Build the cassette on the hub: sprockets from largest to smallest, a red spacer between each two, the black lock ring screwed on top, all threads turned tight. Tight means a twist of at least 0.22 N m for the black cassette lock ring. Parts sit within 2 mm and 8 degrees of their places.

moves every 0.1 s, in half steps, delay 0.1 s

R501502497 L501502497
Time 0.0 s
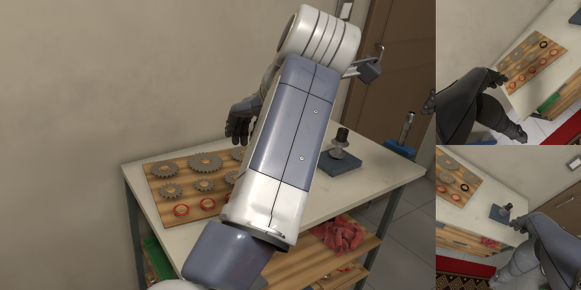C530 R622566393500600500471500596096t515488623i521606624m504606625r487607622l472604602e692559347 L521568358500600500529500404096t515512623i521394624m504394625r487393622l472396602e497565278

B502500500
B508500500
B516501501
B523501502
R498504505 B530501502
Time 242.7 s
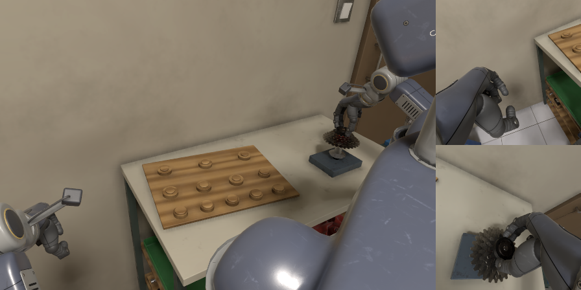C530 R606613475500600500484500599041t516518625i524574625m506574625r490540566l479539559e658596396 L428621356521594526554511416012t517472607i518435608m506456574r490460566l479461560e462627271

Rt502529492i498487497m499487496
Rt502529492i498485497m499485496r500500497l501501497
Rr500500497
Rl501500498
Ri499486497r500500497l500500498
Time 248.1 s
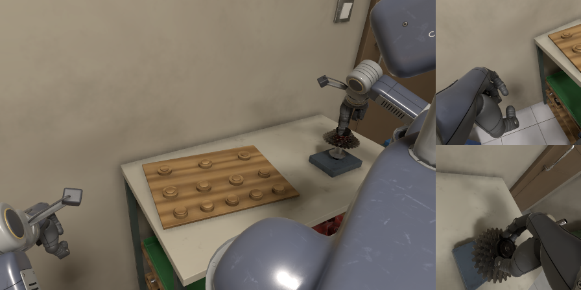C530 R605613475499600501540500592040t518519625i524573625m506575626r490543556l478541551e653591406 L428621356521594526554511416012t517472607i518435608m506456574r490460566l479461560e462627271

Rt500497500i500503500m500503500
Ri500503500
Rt499498500m501500500r500499502l500499501
Rt498500500i500501500m500499500r500500504l501498505
Rr500499504l500499504
Rt498501500m500499500r500497504l501498504
Rr500497504l501499504
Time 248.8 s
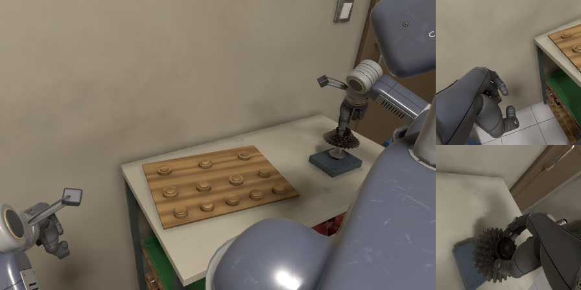C530 R605613475499600501540500592046t517516625i524577625m506578626r490543559l478540554e653591406 L428621356521594526554511416012t517472607i518435608m506456574r490460566l479461560e462627271

Rt499501500r500499504l501499504
Rr500501503l500501503
R509502496499496498500t499500500r500500502l500500501
R518504491497488499500r500500502l500500501
R514504493498478501500
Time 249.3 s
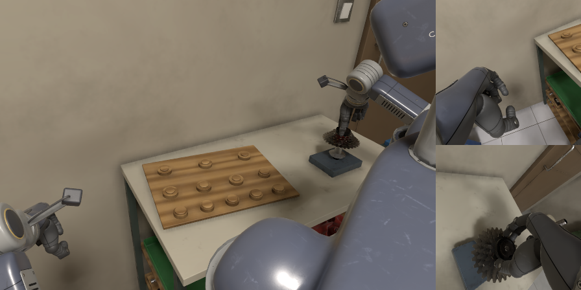C530 R606613475500600500539500592045t516517625i524577625m506577626r490541565l478539559e654591405 L428621356521594526554511416012t517472607i518435608m506456574r490460566l479461560e462627271

R506502495500470500500
R501502497500458500500
R500504500500450500500e514510473
R501502497500454500500
R501502497500464500500i499498500
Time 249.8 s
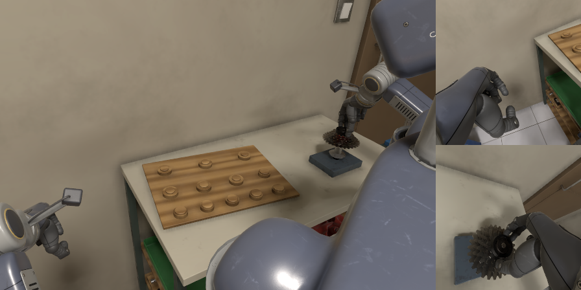C530 R607613474500600500506500600045t515517625i524578625m506576625r490540566l478539560e658594398 L428621356521594526554511416012t517472607i518435608m506456574r490460566l479461560e462627271

R501502497501478502500
Rm501502500
Ri500497500
Rt500504500i500499500m500497500
Rt500505500m500495500
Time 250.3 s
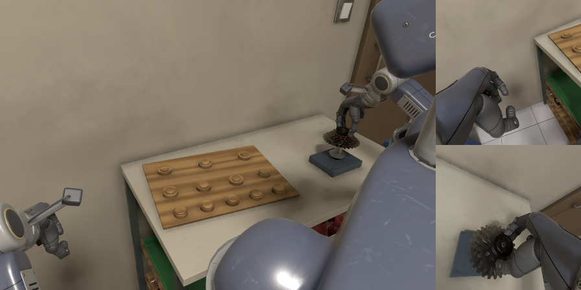C530 R608613474500600500488500599046t515517625i523579626m507577625r490540566l478539560e659596395 L428621356521594526554511416012t517472607i518435608m506456574r490460566l479461560e462627271

Rt500505500i501500500
Rt500505500m500501500
Rt500504499i500498499m500498499
Rt501516496i499491499m499491498r500500498l501501498
Rt502527491i498484497m499484495r500500497
Rt503531489i498481497m499482495l501500497
Rt503532489i498481496r500500497l501500497
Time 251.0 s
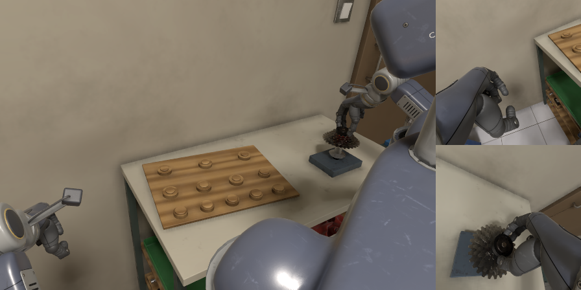C530 R607613474500600500488500599038t515523624i524578625m506574625r490540564l479539558e659596395 L428621356521594526554511416012t517472607i518435608m506456574r490460566l479461560e462627271

Rr500500497
Rl500500498
R499502498r500500497l500500498
hold
Rr500501497l500501498
R499502498499504498500
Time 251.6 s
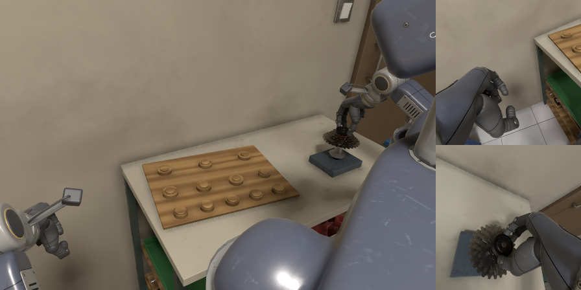C530 R608613474500600500489500599036t515524624i524578625m505573625r490540559l479539554e659596395 L428621356521594526554511416012t517472607i518435608m506456574r490460566l479461560e462627271

R499502498499508498500
R501502497500512500500t504531489m501485495r500501498l500501498
R501502497500516500500
R501502497500518500500
R500502496500520500500t506530490i497483497m500485495r499501499l500501500e496488511
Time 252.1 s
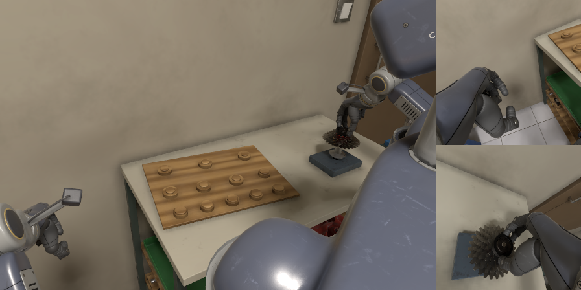C530 R607613474500600500497500600036t513524624i525577625m506573625r490542557l478541551e658596396 L428621356521594526554511416012t517472607i518435608m506456574r490460566l479461560e462627271

R500502496500520500500
R501502497500518500500t508528491i497484497m499485495
R500502496498520501500t510527491r500501500
R500502496497520499500i497485497m499486495
R500502496499518498500t512526492m500486496
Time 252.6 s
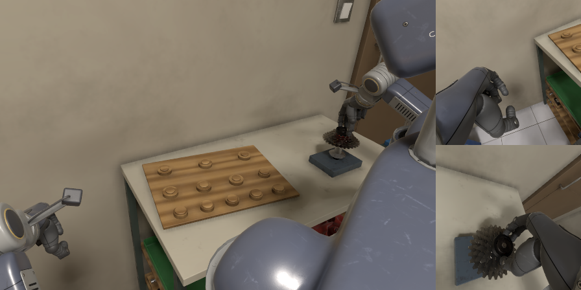C530 R607613474500600500515500599036t510524624i525577625m506573625r490543556l478542551e657594399 L428621356521594526554511416012t517472607i518435608m506456574r490460566l479461560e462627271

R500502496500516500500e496486511
R496502497500510500500t511525492m500491497
Rt511521494i497486498m500494498
hold
hold
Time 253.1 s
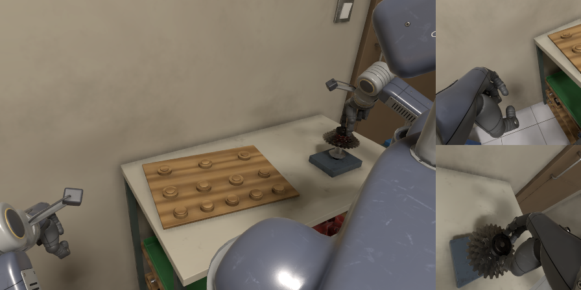C530 R608614474501600500526500597033t512525624i524577625m506570624r490543556l478542551e657592400 L428620356521594526554511416012t517472607i518435608m506456574r490460566l479461560e462627271

Rt512521494
R499500498500500500500
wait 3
Rt507514497i498491499m500497499
Rt502503500i500498500m500499500
Rt500499500i500501500m500501500
Rt500498500i500502500m500502500
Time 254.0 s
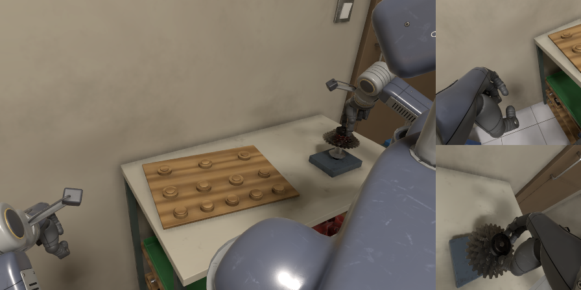C530 R608613474501600500526499597035t513524624i524578625m506570624r490543556l478542551e657592400 L428620356521594526554511416012t517472607i518435608m506456574r490460566l479461560e462627271

Rt501497500i500504500m500504500
Rt501494500i500505500m500506500r500500501l500500501
Rt502492500m500506501r500498503l501498503
Rt502494500i500500499m500505501r500499503l501497504
R500502500500498500500i500496500m500502501r500498506l500499504
